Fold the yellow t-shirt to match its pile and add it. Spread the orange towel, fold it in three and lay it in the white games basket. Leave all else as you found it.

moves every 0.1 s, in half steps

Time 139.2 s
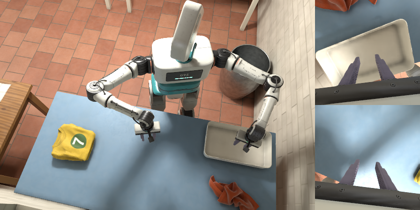C566 R489819342501600491400500491050e426756385 L625839335500600501409500542048e660770405

L502500500 B511500437
B510500443
R500500500 B509499449
B508499455
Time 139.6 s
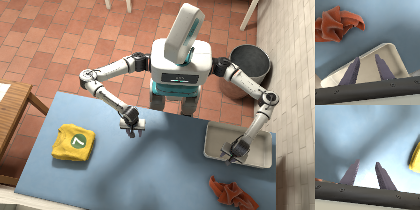C566 R470819348500600491400500508050e415756401 L603839317500600501418500557048e649770380

B507500461
R502500500 L502500502 B505500468
B504500475
R502500500500498500500 B503500482
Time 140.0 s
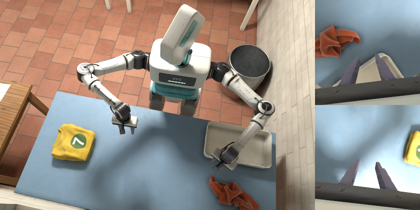C566 R461819352499600491401500517050e410756411 L590839310500600501423500564048e641770366

L502500500 B502500490
hold
hold
hold
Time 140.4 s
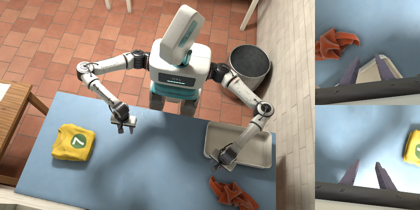C566 R460819352499600491402500517050e409756413 L589839309500600501424500565048e639770364

hold
L500504496500498500500
L501512492500494500503
L501522484500490500500
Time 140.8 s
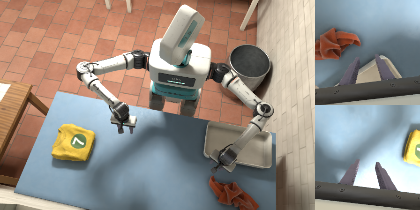C566 R460819352499600491402500517050e409756413 L589840308500600501423500563048e639770364

L502532478500486500504
L503540472500482500500
L505546472500478500500
L504548474498478500500
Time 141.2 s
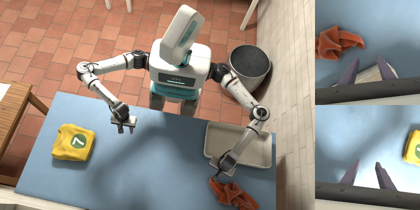C566 R460819352499600491402500517050e409756413 L590850302500600501414499550052e635774361

L502548476498478500503
L502548478498478500500
L502550482498478500500
L503550488498482500500
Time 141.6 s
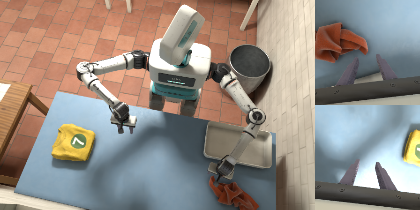C566 R460819352499600491402500517050e409756413 L590861298500600500407500536055e632779359

L501550490500488500500
L501552490
L501552492
L500548496498500500500
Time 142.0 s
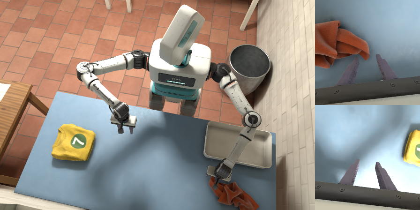C566 R460819352499600491402500517050e409756413 L591871296500600501405500532055e628784357

L502540498
L500528498
L500518498
hold
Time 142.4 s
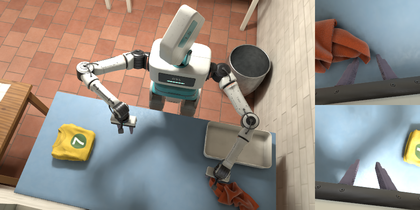C566 R460819352499600491402500517050e409756413 L591878296500600500405500532055e627787357

hold
hold
L500500500
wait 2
L500502500
L500504500
L500506500
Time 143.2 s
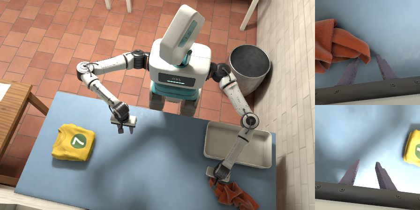C566 R460819352499600491402500517050e409756413 L591879296500600500405500532055e627788357

L500506500
L500506500
L500504500
L500504500
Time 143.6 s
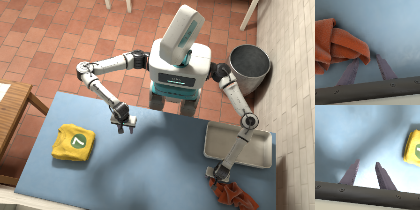C566 R460819352499600491402500517050e409756413 L591880295500600500405500532055e627788357

L500504500
L500504500
L500504500500500500495
hold
hold
L500504500
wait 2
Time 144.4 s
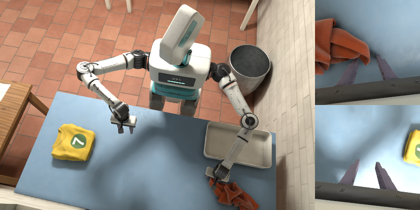C566 R460819352499600491402500517050e409756413 L591880295501600500405501532055e626788357

hold
L500506500
L500504502502500500495
hold
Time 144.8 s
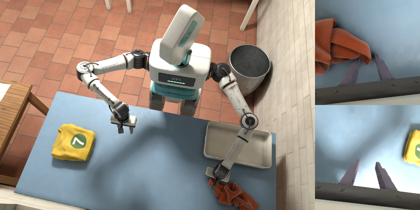C566 R460819352499600491402500517050e409756413 L591880295501600500405501532046e626788357

L498506502500500502494
hold
L500506502502500500495
hold
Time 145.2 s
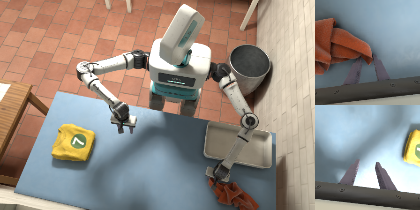C566 R460819352499600491402500517050e409756413 L591880295501600499405501532035e626788357

L500506502502502500494
hold
L498504502500500502494
hold
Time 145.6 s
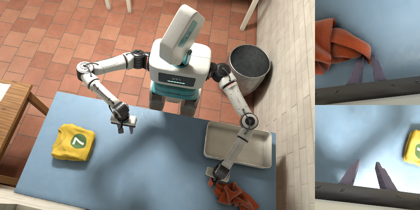C566 R460819352499600491402500517050e409756413 L591880295501600500405501532023e627788357

L500506502
L500506502502500500500
L500506502502500500495
hold
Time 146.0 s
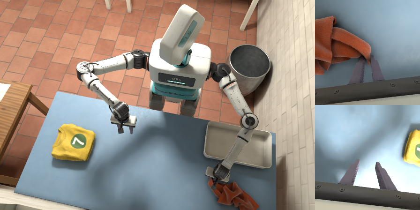C566 R460819352499600491402500517050e409756413 L591880295500600499405501532018e627788357

hold
hold
L500506502502500500494
hold
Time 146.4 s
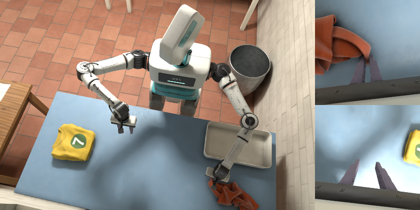C566 R460819352499600491402500517050e409756413 L591880295500600500405501532013e626788357

hold
hold
L500506502500500500493
L500504502500500500493
hold
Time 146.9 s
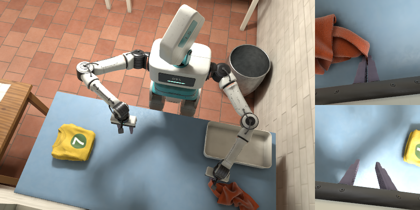C566 R460819352499600491402500517050e409756413 L591880295501600499405501532004e627788357

hold
L500506502
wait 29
L500508502
hold
L500506502
hold
hold
hold
hold
hold
hold
hold
hold
hold
hold
hold
hold
hold
hold
hold
hold
hold
hold
hold
L500508502
hold
L500506502
hold
hold
R500500498498498500500 L498500500502502500500
R502498498496496498500 L498490498
R504498500494494495500 L497470494500504502500
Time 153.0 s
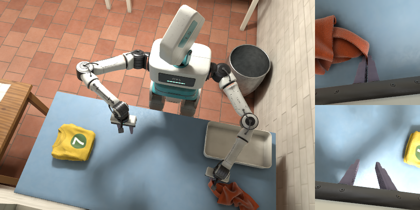C566 R460819352499600490401501516050e409757414 L591879295501600500405501533004e626788357

R506496501490490495503 L497452490498504502500
R506496501486488495500 L497438488496506502500
R506494499487486493504 L495432489496506502500
R508494499487486493500 L495430489496506502500
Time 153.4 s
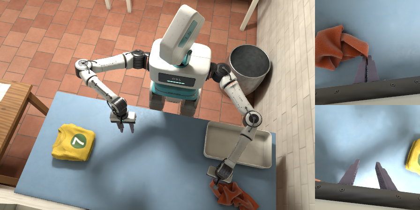C566 R461818352506598480400507505054e406759419 L590865292499600497407500537004e629783357

R508496501485486493505 L495432491496508500500
R508496501485484493500 L495432493494514499500
R508494501487484493500 L492430495490518499500
R508494501487486493500 L490432497488520499500
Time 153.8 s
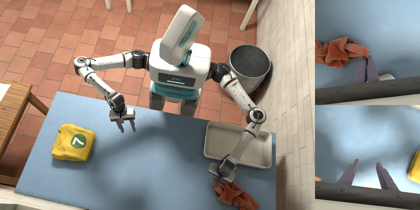C566 R463817352514595471401513493056e403762425 L588849291499600491412503547004e631776359

R508494499485486493503 L486432497486522497500
R508494499485486493500 L482430496486522497500
R508494501487484493500 L480430498488522499500
R508494503487484493500 L478432498488522499500
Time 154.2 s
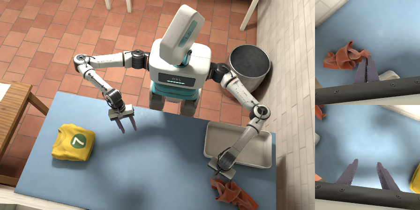C566 R465815352523590463403516480059e400766432 L584834291498598481421510560004e634770361

R508492503487486491503 L476432500486522497500e503468506
R508492501485486491500 L474432500486522497500
R508494501485486493500 L474432500488522499500
R508494501487486493500 L474434500488522499500
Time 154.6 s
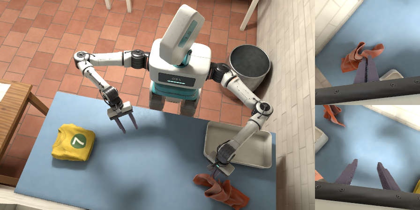C566 R466814353532584457407519469062e398769439 L579821290496596472431518570004e635764362

R510492501487486493503 L474434502488522499500
R510492501485484493500 L474434502486522497500
R508492503485484493500 L474432502486522495500
R508492503487486493500 L474434504489520493500
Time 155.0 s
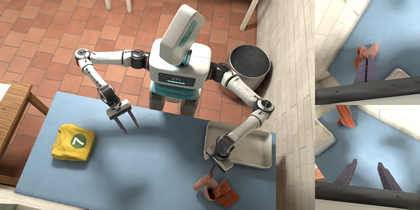C566 R469812353543576452413520455065e398772446 L573804291493593463446528579004e634759363

R508492503487486493503 L473436506489520493500
R508492501485486493500 L475436510487522491500
R510492503485486493500 L475434514487522491500e491466507
R510492503485486493500 L472434516487520491500
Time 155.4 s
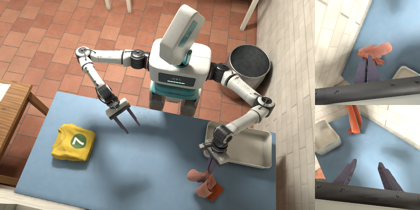C566 R471810353552568449420519443068e397775451 L567790293493589455461539584004e632753364

R508494503487486493503 L470436517487520491500
R508494503487484493500 L470438519487522491500
R508492505485484493500 L472438522487522491500
R508492505485486493500 L472438523487520491500
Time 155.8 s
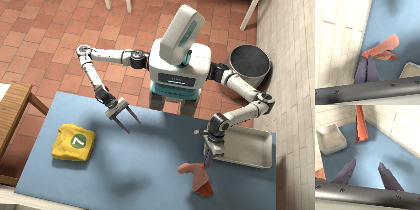C566 R472809354561560448427517434071e398777456 L562777297491585448476549584004e630747365

R508492503487486493503 L472438523487520491500
R508492503487486493500 L472438523489520491500
R508492505485486493500 L472438523489520491500
R508490505485484493500 L472440523487520491500
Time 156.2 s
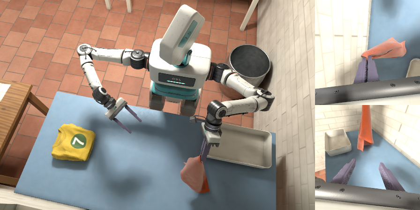C566 R474807355571550450437512423074e398777458 L555762303488580441495559581004e626741367

R508490505487484493503 L474440526487518491500
R508492505487486493500 L475440528489514489500
R508492505485486493500 L475442530489514489500
R506492505485486493500 L475442534489514491500e482466518
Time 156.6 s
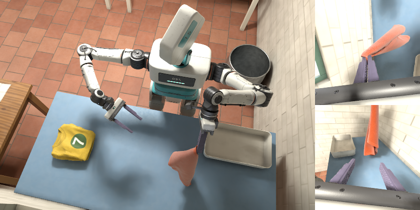C566 R476805356579540453447507416077e398778459 L549749309487576436509565575004e622734369

R507492507487486493500 L477444534489514491500
R509494507487486493500 L479450532491512491500
R508494505488488495503 L481458528493510491500
R504496502492492497500 L488470521495508493500
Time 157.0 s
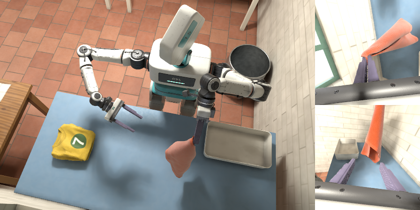C566 R477804357584533457454501411077e398778458 L545740316487572432519569570004e618728372

R502498502496496498500 L493480513496506498500
R502498500498498498500 L497492506498502500500
hold
hold
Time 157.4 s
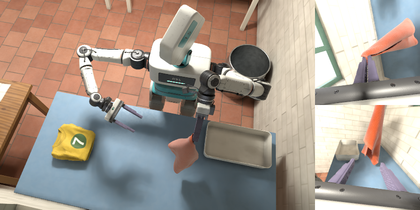C566 R477803357586531458456500410080e398778457 L544737317486571431522570568004e618727373

hold
hold
hold
hold
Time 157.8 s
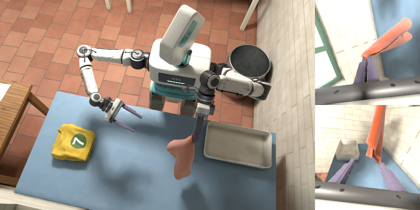C566 R477803357586531458456500410080e398778457 L544737317486571431522570568004e618727373

hold
hold
hold
hold
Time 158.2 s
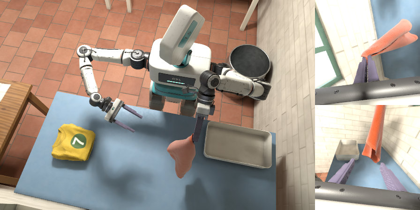C566 R477803357586531458456500410080e398778457 L544737317486571431522570568004e618727373

hold
hold
hold
hold
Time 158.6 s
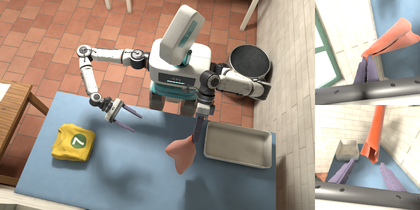C566 R477803357586531458456500410080e398778457 L544737317486571431522570568004e618727373

hold
hold
hold
hold
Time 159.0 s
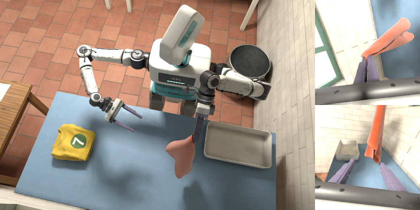C566 R477803357586531458456500410080e398778457 L544737317486571431522570568004e618727373

hold
hold
hold
hold
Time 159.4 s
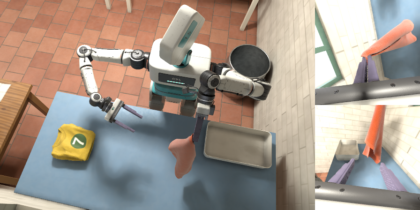C566 R477803357586531458456500410080e398778457 L544737317486571431522570568004e618727373

hold
hold
hold
hold
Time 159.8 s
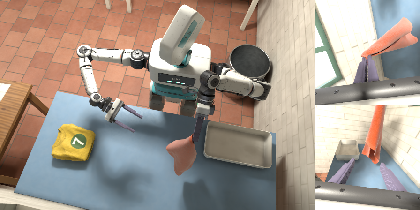C566 R477803357586531458456500410080e398778457 L544737317486571431522570568004e618727373

hold
hold
hold
hold
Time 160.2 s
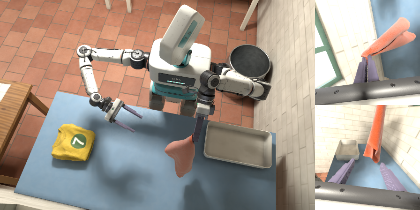C566 R477803357586531458456500410080e398778457 L544737317486571431522570568004e618727373

hold
hold
hold
hold
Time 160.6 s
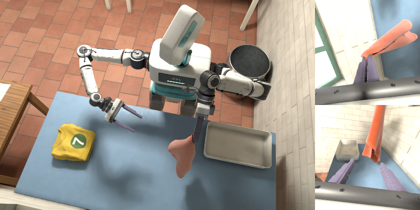C566 R477803357586531458456500410080e398778457 L544737317486571431522570568004e618727373

hold
hold
hold
hold
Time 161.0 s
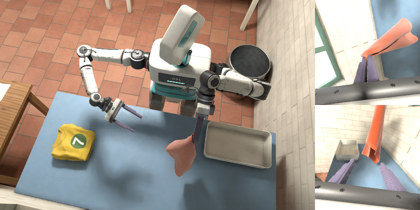C566 R477803357586531458456500410080e398778457 L544737317486571431522570568004e618727373

hold
hold
hold
hold
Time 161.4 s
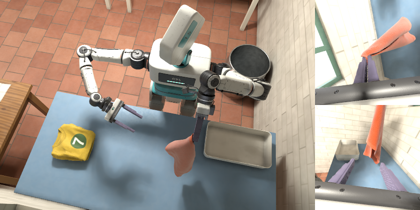C566 R477803357586531458456500410080e398778457 L544737317486571431522570568004e618727373

hold
hold
hold
hold
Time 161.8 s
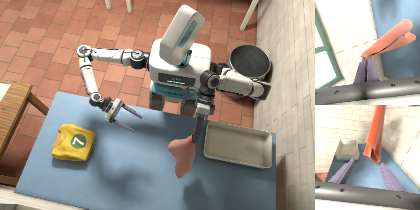C566 R477803357586531458456500410080e398778457 L544737317486571431522570568004e618727373

hold
hold
hold
hold
